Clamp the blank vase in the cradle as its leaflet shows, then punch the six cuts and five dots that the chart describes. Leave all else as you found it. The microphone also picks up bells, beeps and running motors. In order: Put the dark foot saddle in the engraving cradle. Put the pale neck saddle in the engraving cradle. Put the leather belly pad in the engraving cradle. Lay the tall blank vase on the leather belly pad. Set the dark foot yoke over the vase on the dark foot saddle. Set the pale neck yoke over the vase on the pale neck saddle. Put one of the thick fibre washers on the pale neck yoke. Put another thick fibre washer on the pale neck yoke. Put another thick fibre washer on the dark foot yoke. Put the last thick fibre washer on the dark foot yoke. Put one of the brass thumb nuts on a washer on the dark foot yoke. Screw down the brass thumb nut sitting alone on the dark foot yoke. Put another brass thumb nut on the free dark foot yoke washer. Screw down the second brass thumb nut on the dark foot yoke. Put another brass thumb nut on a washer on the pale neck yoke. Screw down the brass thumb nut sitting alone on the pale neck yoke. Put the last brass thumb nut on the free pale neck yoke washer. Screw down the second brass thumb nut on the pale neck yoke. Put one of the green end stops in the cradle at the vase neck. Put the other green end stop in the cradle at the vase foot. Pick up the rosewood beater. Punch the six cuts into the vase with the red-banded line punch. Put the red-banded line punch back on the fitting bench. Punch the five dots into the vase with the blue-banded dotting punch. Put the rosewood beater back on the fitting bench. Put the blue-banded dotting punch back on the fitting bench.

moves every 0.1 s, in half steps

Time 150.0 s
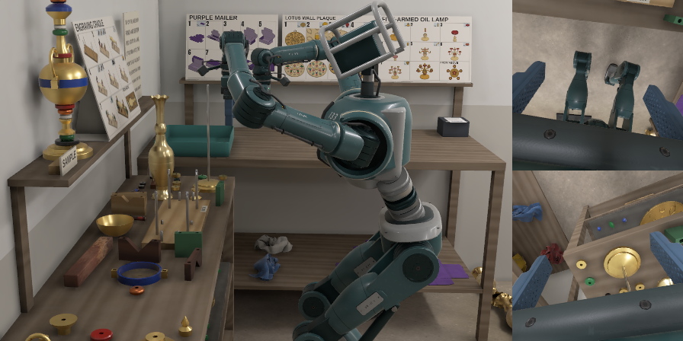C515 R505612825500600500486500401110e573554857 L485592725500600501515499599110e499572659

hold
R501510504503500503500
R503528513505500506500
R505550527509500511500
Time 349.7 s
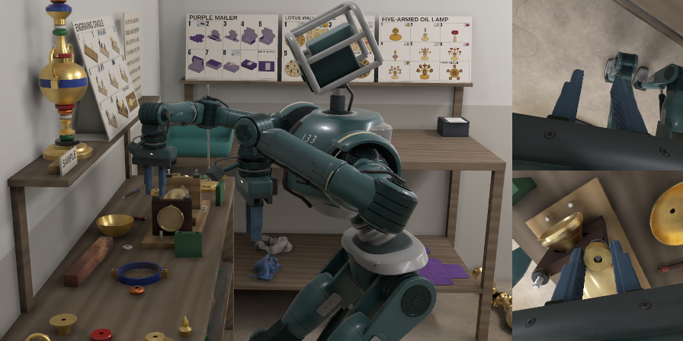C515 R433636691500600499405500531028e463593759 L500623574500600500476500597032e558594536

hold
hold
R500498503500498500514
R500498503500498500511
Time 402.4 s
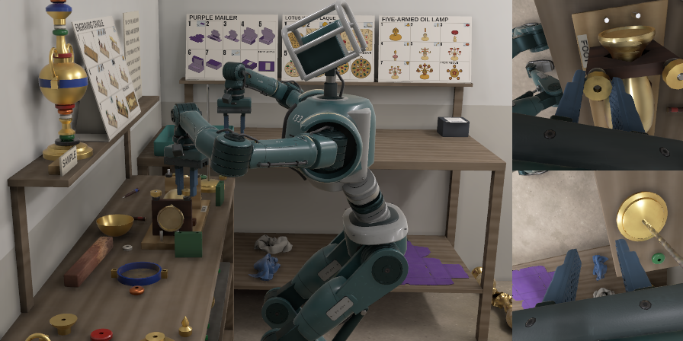C515 R483622812500600500400500503040e531595862 L454637691500600501411499546028e486593623

L499500498500598500500
L500502500500598500500
L500502500498598501500
L502502499500598500500
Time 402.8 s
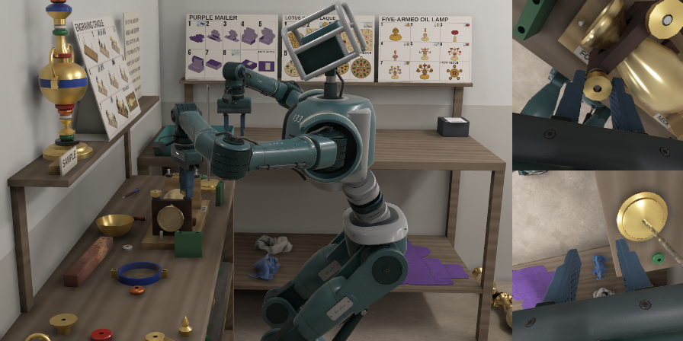C515 R483622812500600500400500503040e531595862 L454637691500600501462499592028e486595624

L502502499500598500500
L502502499500598500500
L502504499500598500500
L500504497500598500500
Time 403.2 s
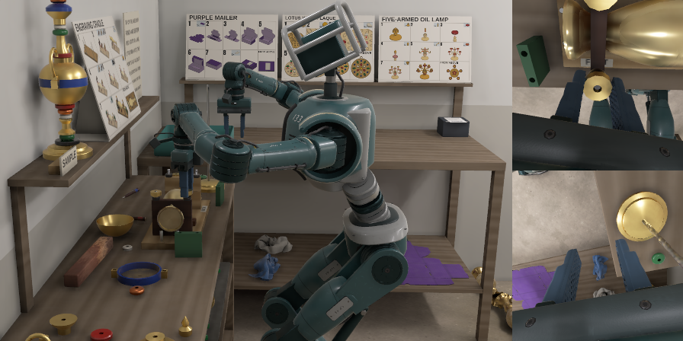C515 R483622812500600500400500503040e531595862 L454637691500600501531499595028e486597624

L500504497500588500500
L502502499497554500500
hold
hold
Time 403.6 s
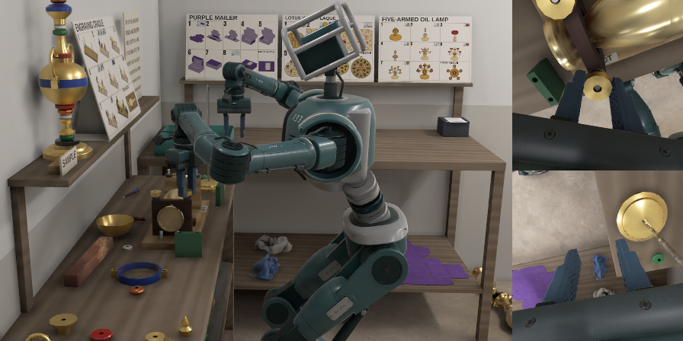C515 R483622812500600500400500503040e531595862 L454637691500600501560499580028e485598624

L500502497500500500514
L500504497500500500511
hold
hold
hold
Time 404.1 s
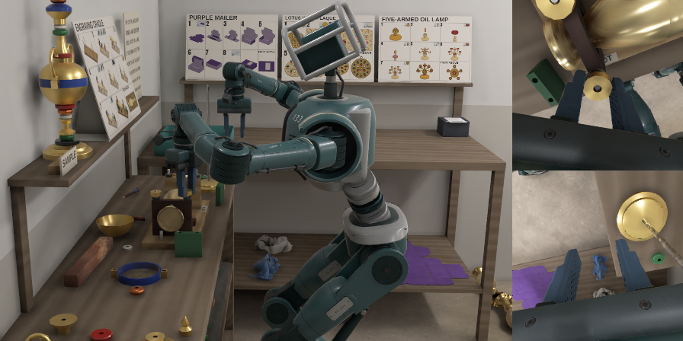C515 R483622812500600500400500503040e531595862 L454637691500600501560499580028e486598624

hold
hold
hold
hold
L500498500500470500500
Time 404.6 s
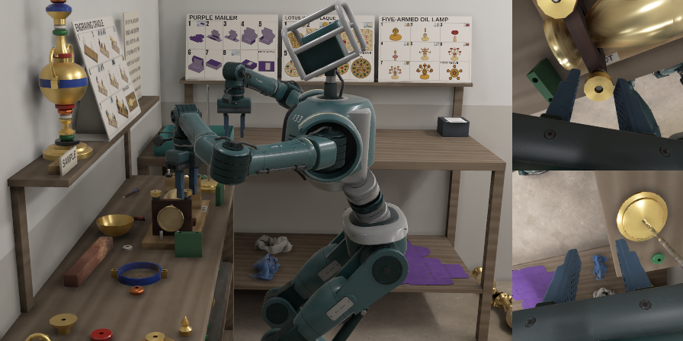C515 R483622812500600500400500503040e531595862 L454637691500600501560499580039e486598624

L500498500500426500500
L500500500500396500500e502492499
L500500500500386500500
L500500500500384500500
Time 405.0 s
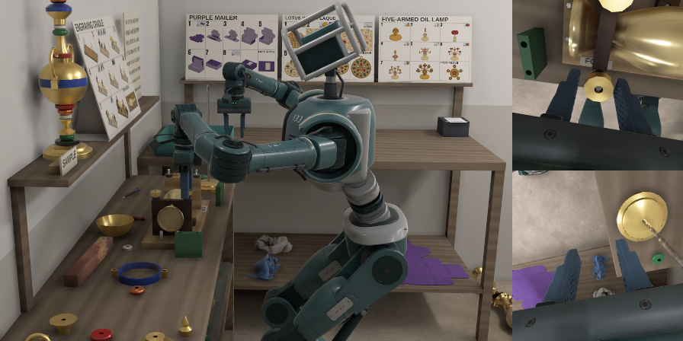C515 R483622812500600500400500503040e531595862 L454637691500600501500499600039e486597624

L500500500500384500500
L500500500500384500500e502490499
L500500500500384500500
L500500500500384500500
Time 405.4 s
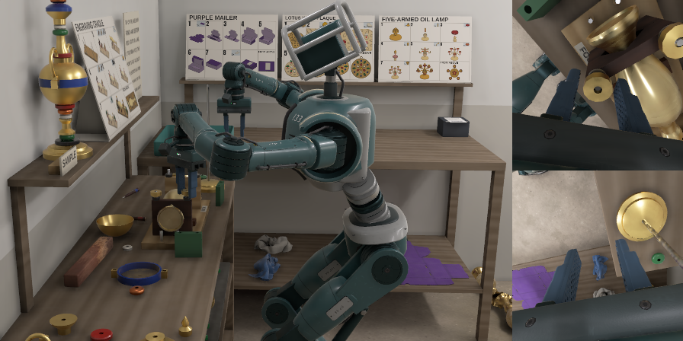C515 R483622812500600500400500503040e531594862 L454637691500600500425500566039e486595624

L500500500500386500500
L500500500501384502500
L500500500501384502500e505488496
L500500500500384500500
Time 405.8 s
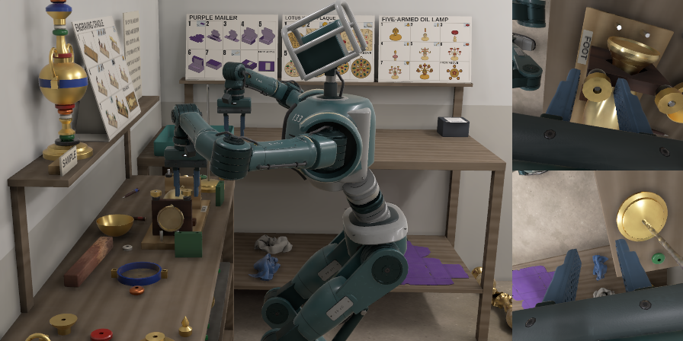C515 R483622812500600501400500503040e531595862 L454637691499600501400500490039e486594623

L500500500500384500500
L501500502500384500500
L500500500500384500500
L500500500500384500500
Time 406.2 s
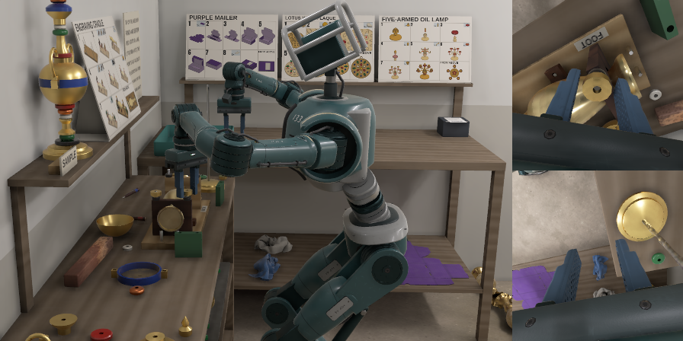C515 R483622812500600500400500503040e531595862 L454637691500600501441500420039e486593623

L500500500500384500500e503490497
L500500500500384500500
L500500500500384500500
L500500500500384500500
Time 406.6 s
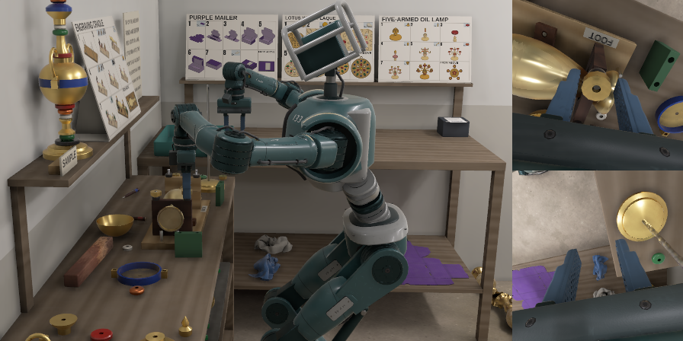C515 R483622812500600500400500503040e531595862 L454637691500600500520500402039e487591623

L500500500500384500500
L500500500500412500500e503490497
L500500500500456500500
hold
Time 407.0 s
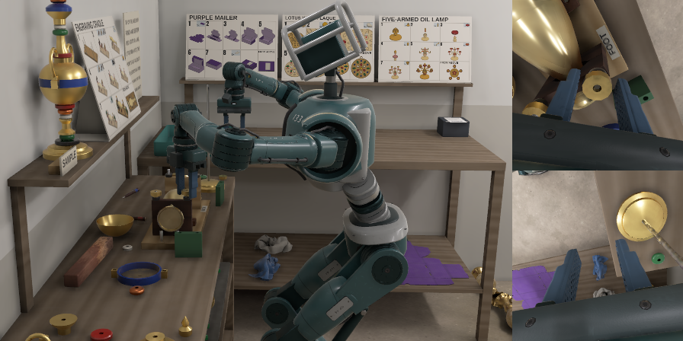C515 R483622812500600500400500503040e531595862 L454637691500600501572500431039e487590623

L500500500500500500461
hold
hold
hold
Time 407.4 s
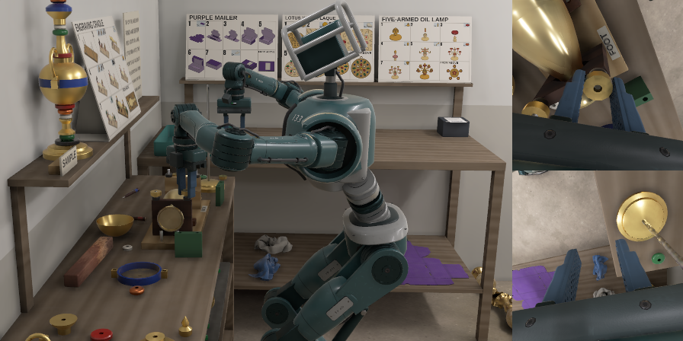C515 R483622812500600500400500503040e531595862 L454637691500600501572501431028e487590623

hold
L502500499500530500500
L502500499500574500500
L502500499500604500500
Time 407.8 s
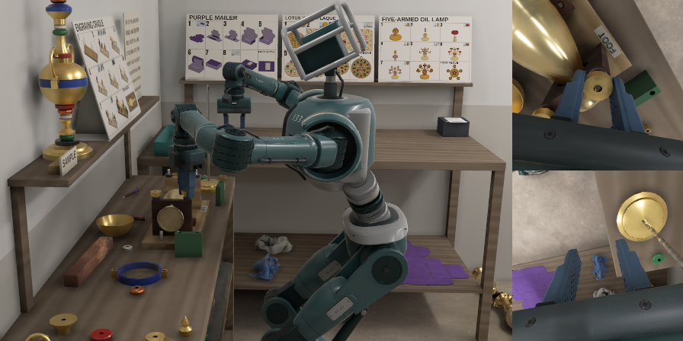C515 R483622812500600500400500503040e531595862 L454637691500600501554501416028e487591623

L502500499500616500500
L502500499500618500500
L502500499500616500500e500502500
L502500499500618500500
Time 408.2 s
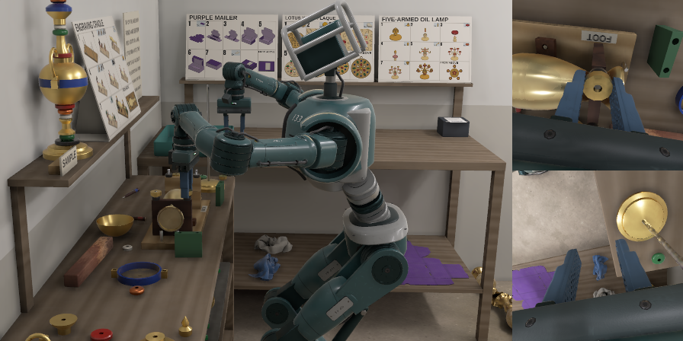C515 R483622812500600500400500503040e531595862 L454637691500600501475501403028e486592623

L502500499500618500500
L502500496500618500500
L502500496500616500500
L502498496500616500500
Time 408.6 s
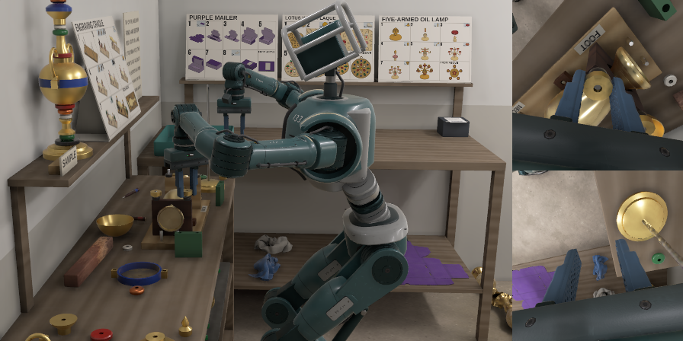C515 R483622812500600500400500503040e531595862 L454637691500600501411500454028e486594623

L500498497498618501500e500500500
L500498497498616501500
L500498497498618501500
L499498496500618500500
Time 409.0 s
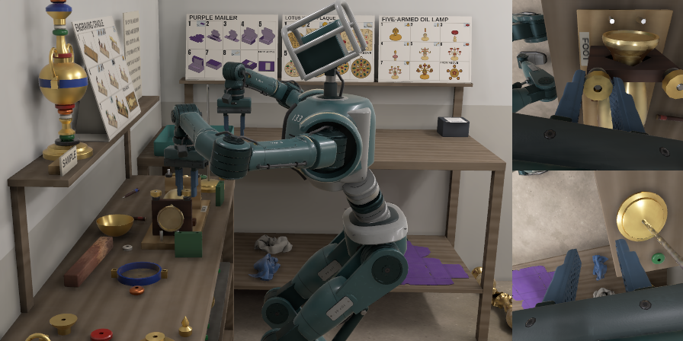C515 R483622812500600500400500503040e531595862 L455637691500600501406499535028e486595623

L499498496500618500500
L499498496498618501500
L497498497498616501500
L497498497498616501500e500498500
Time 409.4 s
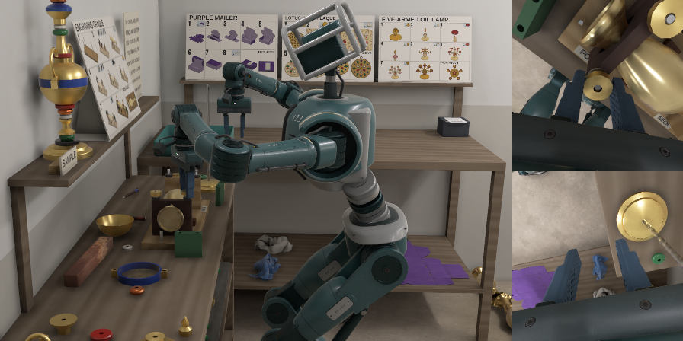C515 R483622812500600500400500503040e531595862 L455637691500600501463499593028e486597624

L499498498498616501500
L497498497500616500500
L499498498500616500500
L499498498501590502500
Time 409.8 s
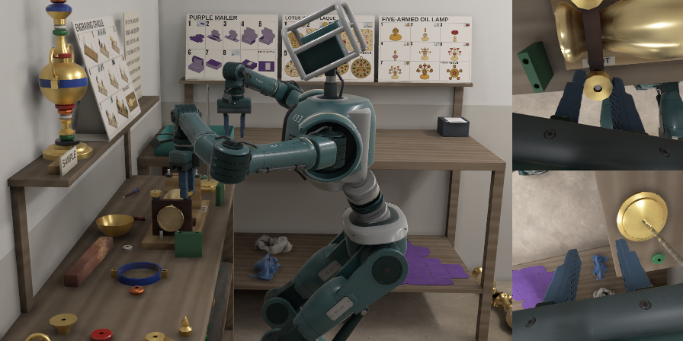C515 R483622812500600500400500503040e531595862 L455637691500600501544499590028e486598624

L499498498501544502500
hold
hold
L499498498498498501514
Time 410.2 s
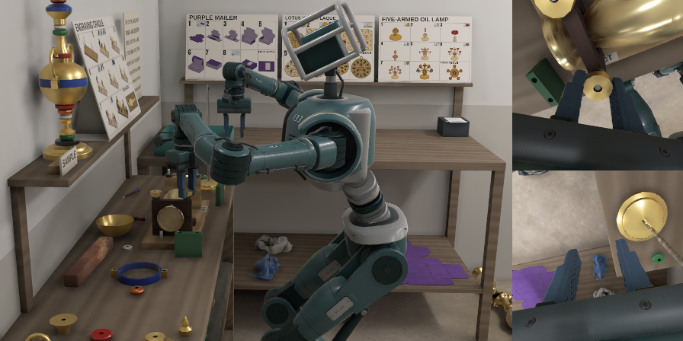C515 R483622812500600500400500503040e531595862 L455637691500600501561499579028e486598624

L499498498498498501511
hold
hold
hold
L500500500502472499500
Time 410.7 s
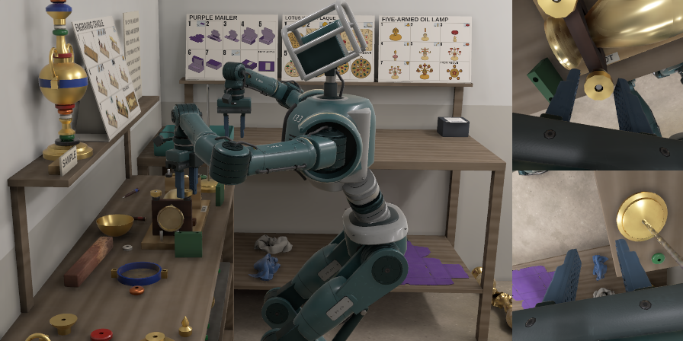C515 R483622812500600500400500503040e531595862 L454637691500600500560500580039e486598624

L500500500502426499500
L500500500500394500500e502492499
L500500500500386500500
L500500500500384500500
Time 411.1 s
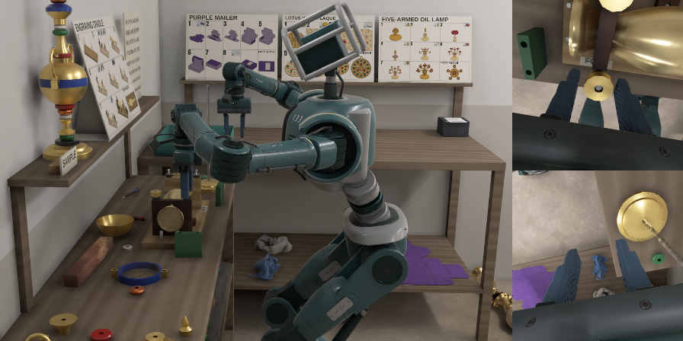C515 R483622812500600500400500503040e531595862 L454637691500600501500499600039e486597624

L500500500500384500500
L500500500500384500500e502492499
L500500500500382500500
L500500500500384500500
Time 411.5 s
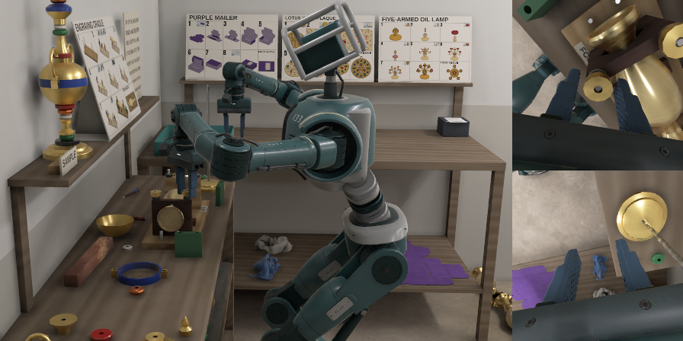C515 R483622812500600500400500503040e531595862 L454637691500600501426499567039e486596623

L500500500500384500500
L500500500500384500500e503488497
L500500500500384500500
L500500500500384500500
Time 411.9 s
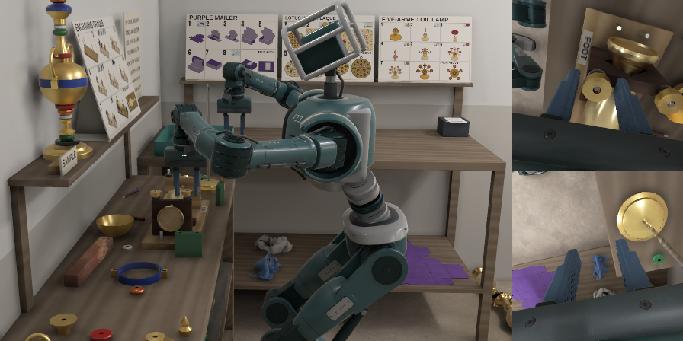C515 R483622812500600500400500503040e531595862 L454637691500600500401500490039e486594623

L501500502500384500500
L500500500500384500500
L500500500500384500500
L500500500500384500500e503490497
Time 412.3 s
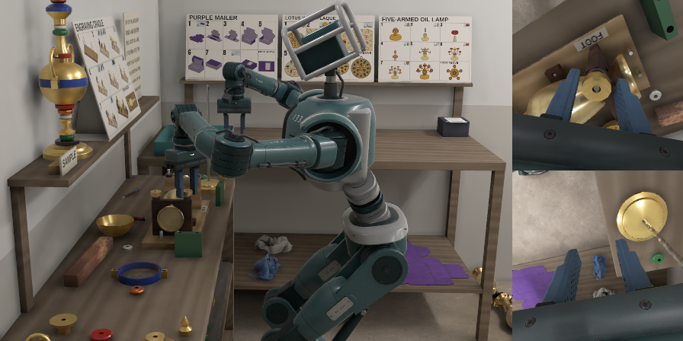C515 R483622812500600500400500503040e531595862 L454637691500600501441501419039e486593623

L500500500500384500500
L500498500500382500500
L500500500500384500500
L500500500500384500500e501488502
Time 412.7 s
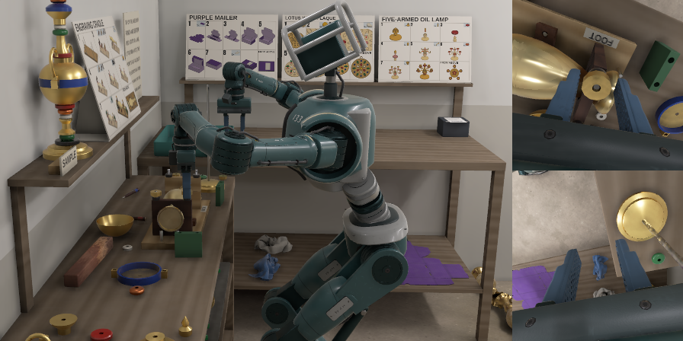C515 R483622812500600500400500503040e531595862 L454637691500600501520501402039e487592623

L500500500500384500500
L500500500500412500500
L500500500500456500500
hold
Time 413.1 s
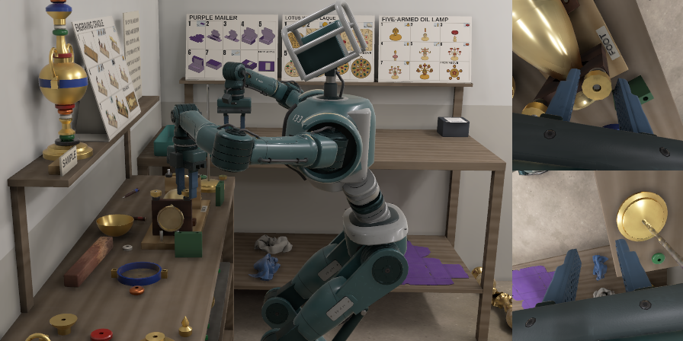C515 R483622812500600500400500503040e531595862 L454637691500600501572501431039e487590623

L500500500500500500461
L500500500
hold
hold
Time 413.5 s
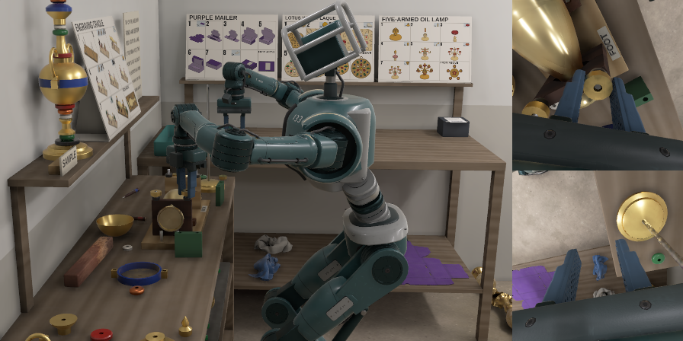C515 R483622812500600500400500503040e531595862 L454637691500600501572501431028e487590623

hold
L502500499500530500500
L502500499500574500500
L502500499500606500500
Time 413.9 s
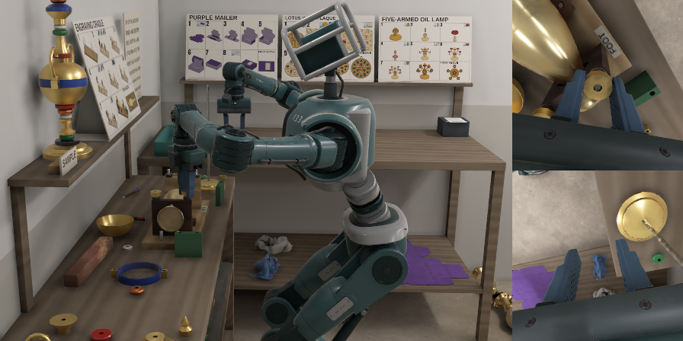C515 R483622812500600500400500503040e531595862 L454637691500600501554501416028e487591623

L502500499500616500500
L502500499500616500500e500500500
L502500499500616500500
L502500499498618501500
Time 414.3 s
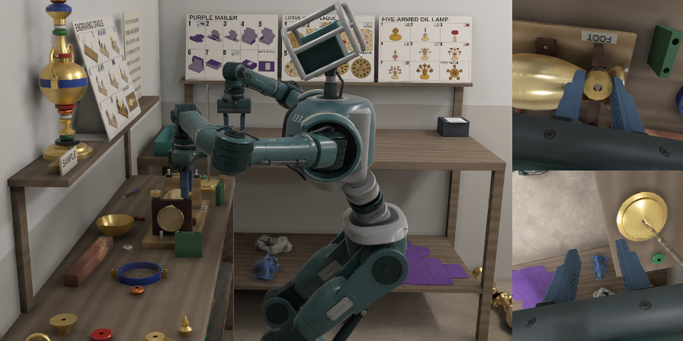C515 R483622812500600500400500503040e531595862 L454637691500600501475501403028e487592623

L500500497500618500500
L502500496500618500500
L502500496500616500500
L502500496498618501500
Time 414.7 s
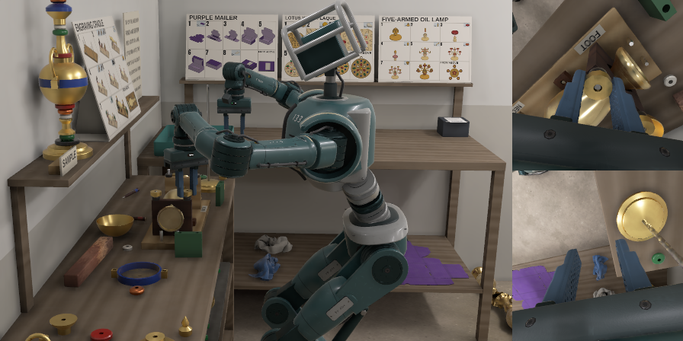C515 R483622812500600500400500503040e531595862 L454637691500600501411501454028e486594623

L500500497498618501500
L500498497498616501500e500500500
L499498496499618498500
L499498496500618500500
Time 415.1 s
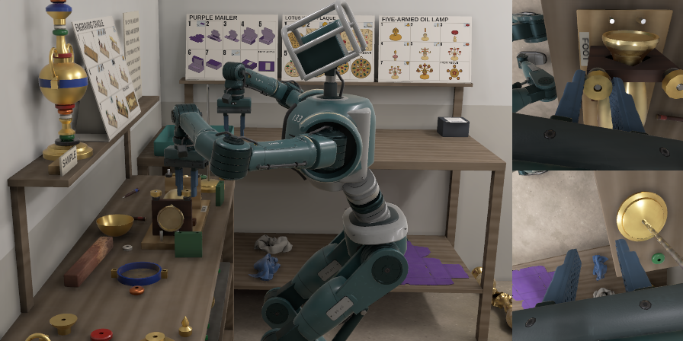C515 R483622812500600500400500503040e531595862 L455637691500600501406500535028e486595624

L499498496498616501500
L499498496498616501500
L499498498498618501500
L497498497500616500500e500500500
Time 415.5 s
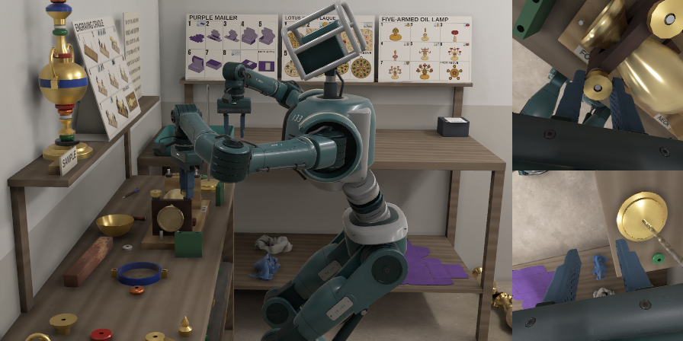C515 R483622812500600500400500503040e531595862 L455637691500600501463499593028e486597624

L499498498500616500500
L499498498498616501500
L499498498500616503500
L499498498501586502500
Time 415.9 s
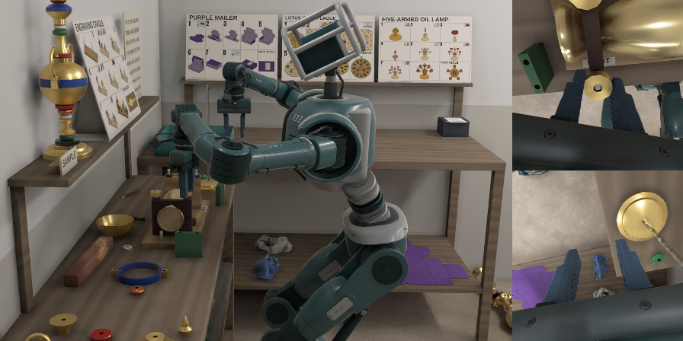C515 R483622812500600500400500503040e531595862 L455637691500600501544499590028e486598624

L499498498500542500500
hold
hold
L499498498500498500514
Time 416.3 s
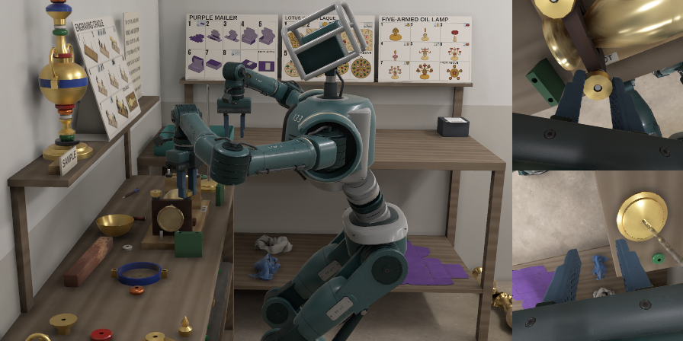C515 R483622812500600500400500503040e531595862 L455637691500600501561499580028e485598624

L499498498500498500511
hold
hold
hold
L501500502500472500500
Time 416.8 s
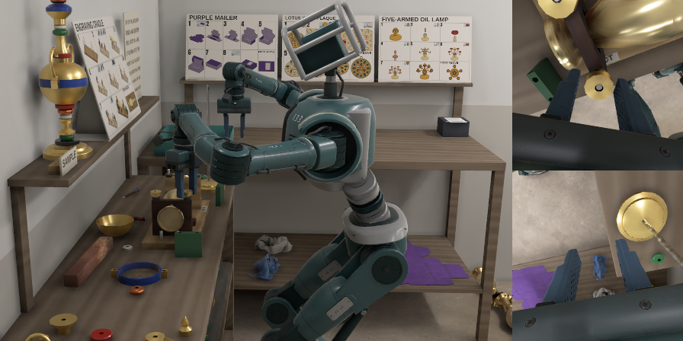C515 R483622812500600500400500503040e531595862 L454637691500600501560499580039e486598624

L500500500500426500500e502492499
L500500500500394500500
L500500500500384500500
L500502500500384500500
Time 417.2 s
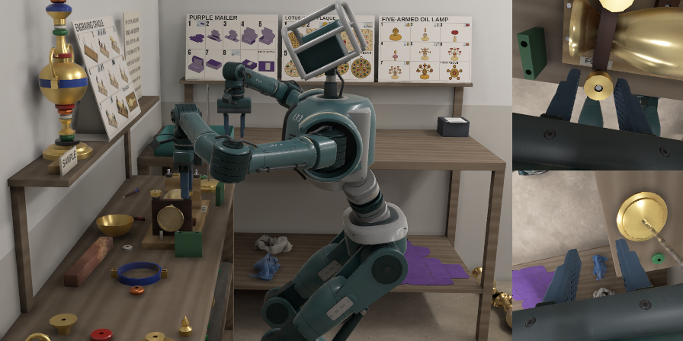C515 R483622812500600501400500503040e531594862 L454637691500600501499499600039e486597624

L500500500500386500500e502494499
L500500500500384500500
L500500500500384500500
L500500500500386500500e502490499
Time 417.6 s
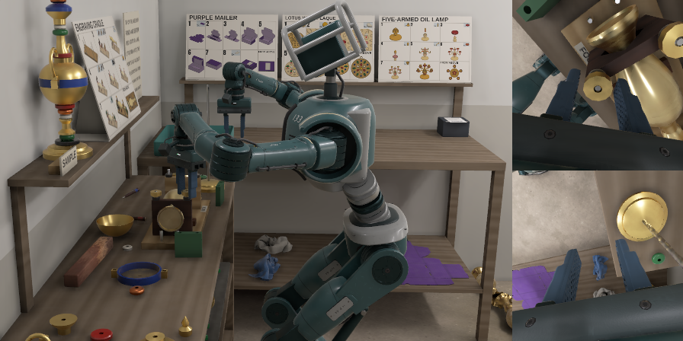C515 R483622812500600500400500503040e531595862 L454637691500600500426500567039e486596624

L500500500500384500500
L500500500500382500500
L500500500500384500500
L500500500500382500500
